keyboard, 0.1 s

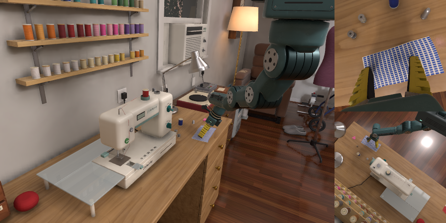R 233 617 1173, -37 91 20, 47 0 88, 85. Base. Camera 632, 1 38 92, 100 -3 0

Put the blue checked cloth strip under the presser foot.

> a3 f3 s2 q1 x1
